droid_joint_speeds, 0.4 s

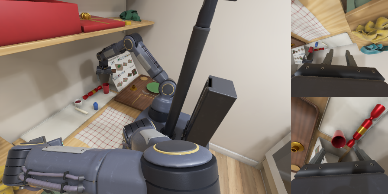R joints -12 53 -31 69 -4 53 50, 612 -302 896, 10 -15 -98, 83 56 0, 96. L joints -43 -32 -72 122 -8 41 -69, 345 373 1010, 58 -38 -72, 54 84 0, 40. Torso joints 510. Base. Camera -40 505 1472, 26 -77 -58, -91 -39 11

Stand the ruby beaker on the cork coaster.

[0.06, 0.14, 0.02, 0.05, 0.02, -0.19, 0.03, 0.15, 0.00, 0.00, 0.00, 0.00, 0.00, 0.00, 0.00, 0.64, 0.000, 0.000, 0.000, 0.000]
